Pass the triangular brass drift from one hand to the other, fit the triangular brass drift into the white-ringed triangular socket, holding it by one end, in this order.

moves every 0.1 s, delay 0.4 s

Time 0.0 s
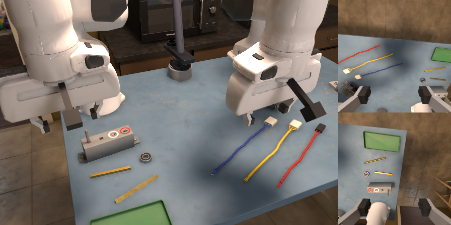C538 R452588356500600500411500455080e436487463 L550592367500600500411500455080e583516480

hold
R502503501500497499500
R505508502500491499500
R508513503499486498500
R510515504499484497500
R510516504499483497500
R509516503499482497500
R509516504500482497500
R510515504500482497500
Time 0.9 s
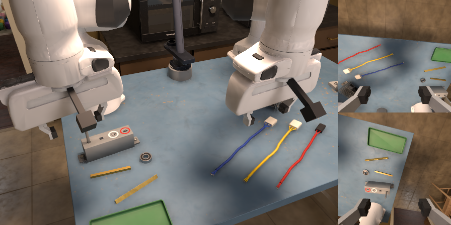C538 R455592357502600500419502442080e436487462 L550592367500600500411500455080e583516480

R510515503499482497500
R509514504499483497500
R509514504499483497500
R508514503499482497500
R509514503499482497500
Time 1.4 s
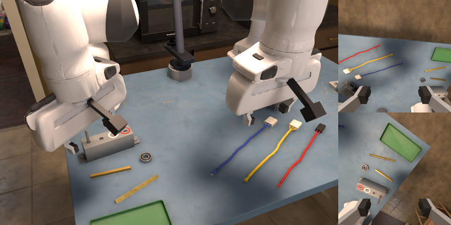C538 R460601359508600501444505417080e436487457 L550592367500600500411500455080e583516480

R509514504500483496500
R509514504500483497500
R508514503499483497500
R509514503499482497500
R509515504500482497460
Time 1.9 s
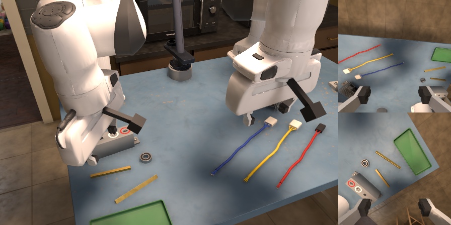C538 R465609361513599503476506403080e437487451 L550592367500600500411500455080e583516480

R509515504499482497460
R509514504499483497460
R509514504500483497460
R510515504500482497460
R509516504499482497472
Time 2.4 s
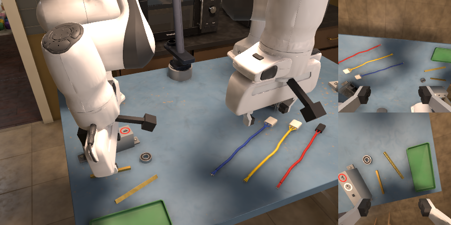C538 R470617363517598508512506401080e440489444 L550592367500600500411500455080e583516480

R509516504499483497500
R510519504499483497500
R510523504500482497500
R507529504500487498500
R504534502500494499500
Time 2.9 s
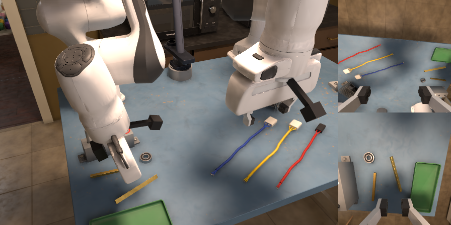C538 R475625365519597513545503411022e445491437 L550592367500600500411500455080e583516480

R502527501500498499500
R500512500
R500501499499500500500
hold
hold
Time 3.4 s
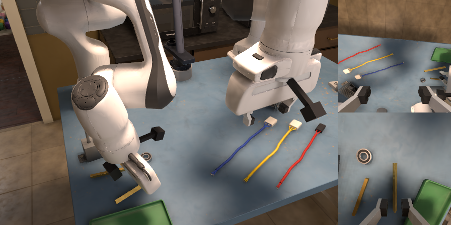C538 R479639367519597517565501424022e452497425 L550592367500600500411500455080e583516480

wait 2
R500505500500500500496
R501512500
R501516501500501500496
R501516500
R500513500500500500500
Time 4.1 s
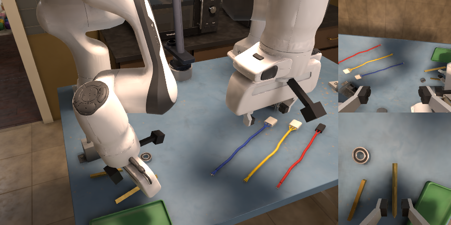C538 R479642367520597517565500424022e453498422 L550592367500600500411500455080e583516480

R500509500
R500506500
R500505500
hold
R500502500
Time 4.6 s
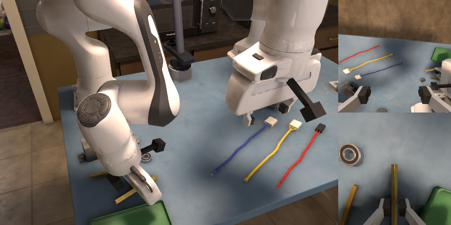C538 R479649367520597517565500424014e455503416 L550592367500600500411500455080e583516480

hold
R500502500
R500502500
R500500500
hold
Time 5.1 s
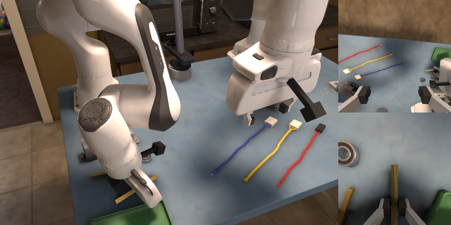C538 R479651367520597517565500424014e455504414 L550592367500600500411500455080e583516480

hold
hold
R500502500500500500496
R500503500
R500503500500500500497
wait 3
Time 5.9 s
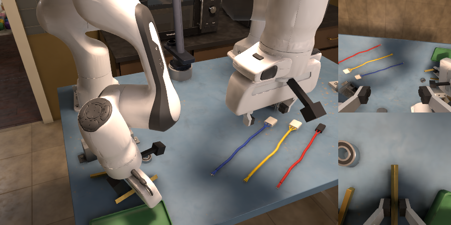C538 R479651367520597517565500424014e455504414 L550592367500600500411500455080e583516480

hold
R500488500 L495501499496503502460
R501472499501500499500 L489503498492507504460
R504460496502502495500 L485504498489509505460
R506459496505505491500 L483504498487510506460
R508466493507506488500 L482504498487510507472
R509476491508507486500 L483504498487510507500
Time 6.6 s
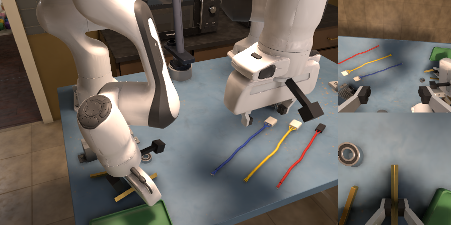C538 R479648367520597517565500424010e455503416 L549593367498600496409496458080e583515481

R510482492509507485500 L484505498486511507500
R510482491508507484500 L483504498486511507500
R510482491508508484500 L484504498487510507500
R509483491509508484500 L484504499487510507500
R510483491509507484500 L485504498487511506500
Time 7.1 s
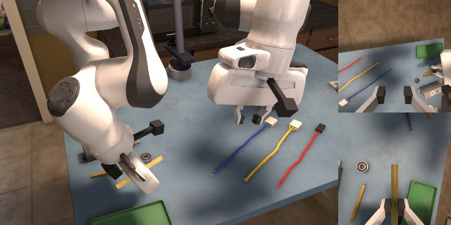C538 R483631364540589524556497417010e448495426 L539595365484595475405478479031e584511484

R510482491508507484500 L484504498487511506500
R509481491508508484500 L484505498487510507500
R509482491508508485500 L484505499487510507500
R508485492508507487500 L484505498487511507500
R506487493506505489500 L484504498487511507500
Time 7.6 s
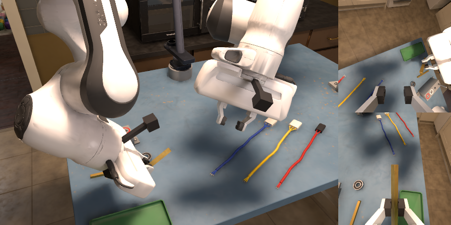C538 R489621359566569529543497410010e444496423 L530597364466583457406465507031e588511483

R503493496503503493500 L484504498487510508500
R501497498501501497500 L483503498487511508500
L483504498487511507500
L483503498486511508500
L482504499487511508500
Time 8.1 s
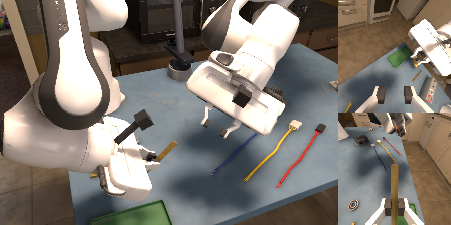C538 R493613355583549528532500405010e441498420 L522599363447566447415460535031e598520476

L485504498487510508500
L484503499488510507500
L489504499491508506500
L493502500495504504500
L498502500498501502500
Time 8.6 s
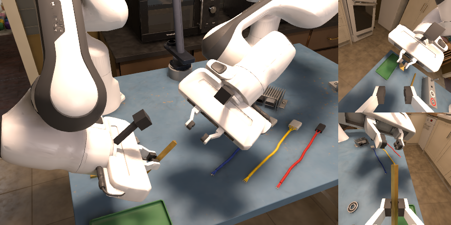C538 R493613355584547527531500405010e441498419 L512601363429545446430463561031e611540466

R500500500
hold
hold
hold
hold
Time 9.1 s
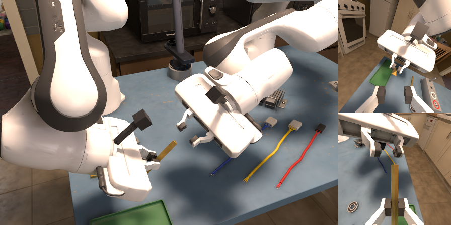C538 R493613355584547527531500405010e441498419 L508602362422534448438466571031e617557463

L491504494499501500500
L482507488
L480509488
L484507489
L486507491
R500500500 L486506493
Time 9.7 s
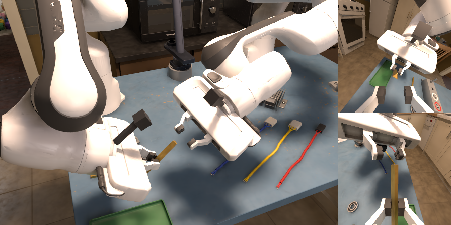C538 R493613355584547527531500405010e441498419 L505603360421533449439467572031e616559462

L492503496
hold
L501500499
L500501500500500500469
hold
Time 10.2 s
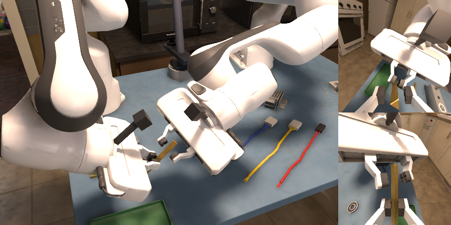C538 R493613355584547527531500405010e441498419 L497607355421533449439466572031e605566460

hold
hold
hold
hold
hold
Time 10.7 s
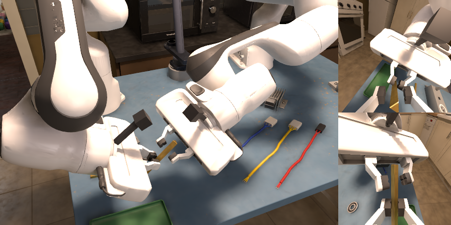C538 R493613355584547527531500405010e441498419 L497607355421533449439467572022e604566460

hold
R500500500500500500530
hold
hold
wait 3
R494497498
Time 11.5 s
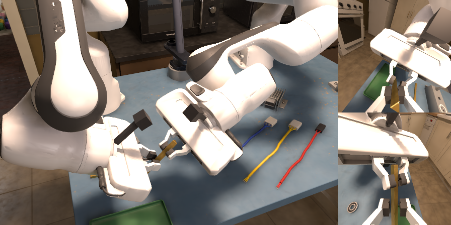C538 R493613355584547527531500405016e441498419 L497607355421533448439467572010e604566460

R483490495
R470487490499500502500 L496499505499502498500
R461489487499500505500 L488498513499505495500
R456493486498500508500 L481497522500508491500
R454496485496500510500 L477497528500510488500
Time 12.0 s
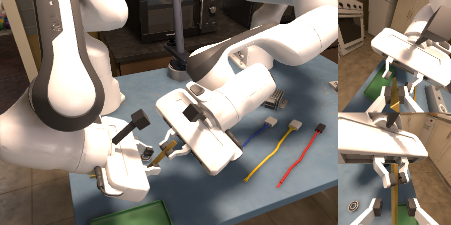C538 R491612354584547528531500405040e441498419 L497607355421533449439467572010e604566460

R453499485496500512500 L477497529500511486500
R453501484496500513500 L477497530500512485500
R454500484496500513500 L476497530500512486500
R454500485496500513500 L476497530500512486500
R457500485496500512500 L477497530500512486500
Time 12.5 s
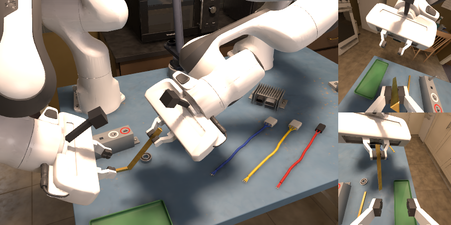C538 R471607348578557525531500405040e436496423 L490606364420542457444474579010e602557460

R463501487497499510500 L477496529499511486500
R475501492498500508500 L477497529500511486500
R489500496499500504500 L476497530500512486500
L477496529499512486500
R501501500 L477496531499511486500
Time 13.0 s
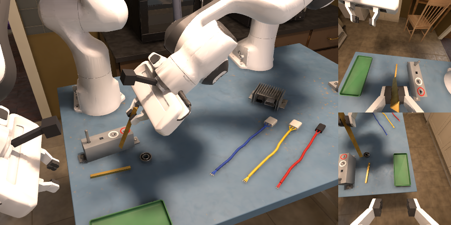C538 R444607338562576520531500405040e433496423 L475604382428565476460489591010e593541464

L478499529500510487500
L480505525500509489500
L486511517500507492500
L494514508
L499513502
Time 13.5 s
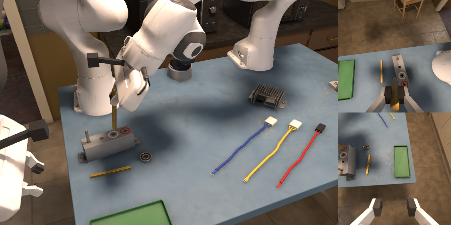C538 R440607337558579519531500405040e432496422 L462603398443582489479498598010e581532470

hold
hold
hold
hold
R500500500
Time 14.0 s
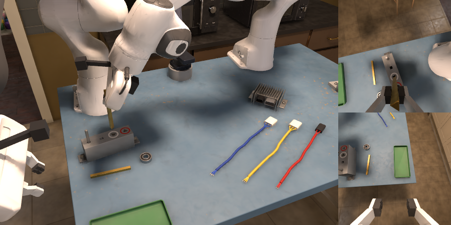C538 R440607337558580519531500405040e432496422 L457609404451587494487500599010e574532471

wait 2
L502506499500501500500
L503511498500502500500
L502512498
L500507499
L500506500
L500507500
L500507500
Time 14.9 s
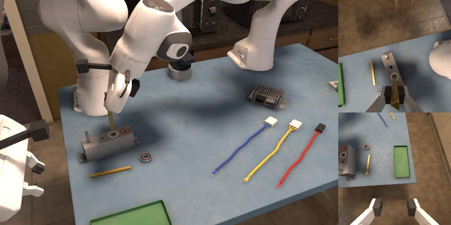C538 R440607337558580519531500405040e432496422 L458611404451587494488500599010e574534471

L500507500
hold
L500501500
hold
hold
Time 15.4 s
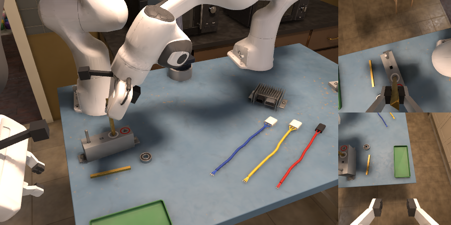C538 R440607337558580519531500405040e432496422 L458615403450587495488500599010e574536470

L500507500
L500514500
L500517500
L500515500
L500512500
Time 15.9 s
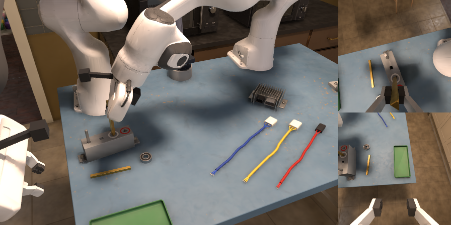C538 R440607337558580519531500405040e432496422 L458616403450587494488500599010e574537469

L500510500
L500507500
L500505500
L500505500
hold
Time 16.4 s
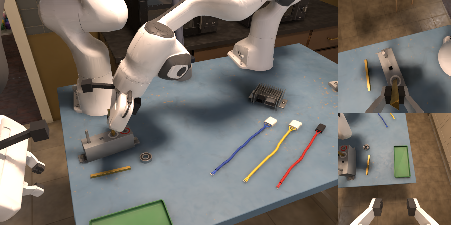C538 R440607337558580519531500405040e432496422 L458625403450587495488500599010e572541468

hold
L501503500
L500502500500500500530
L500501500
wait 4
L500498500
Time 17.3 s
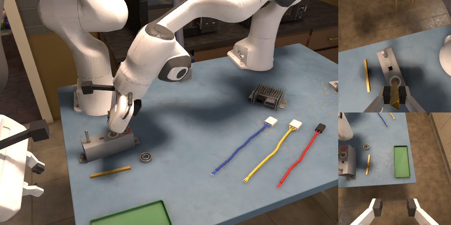C538 R440607337558580519531500405040e432496422 L458625403450587494488500599021e572542468

L500489500
L500478500
L500468500
L501465501
L500466500
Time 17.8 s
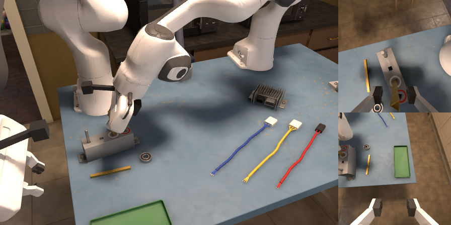C538 R440607337558580519531500405040e432496422 L458625403450587494488500599040e572541468

L500473499
L500486500
L500496500
hold
hold
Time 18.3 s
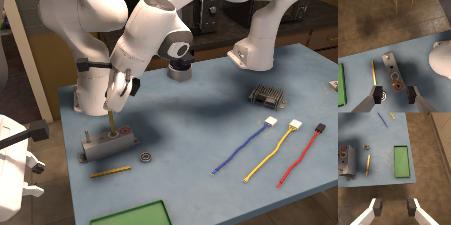C538 R440607337558580519531500405040e432496422 L458609403450587494488500599040e574533471

hold
hold
hold
hold
hold
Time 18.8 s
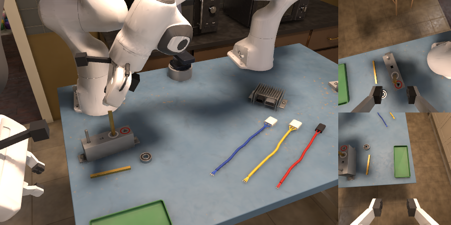C538 R440607337558580519531500405040e432496422 L458606403450587494488500599040e575531472

hold
hold
hold
hold
hold
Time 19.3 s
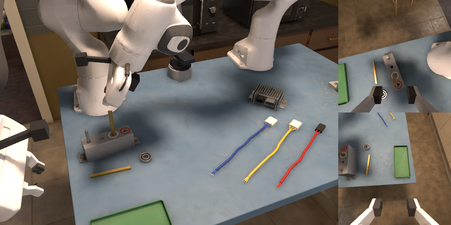C538 R440607337558580519531500405040e432496422 L458606403450587494488500599040e575531472

done
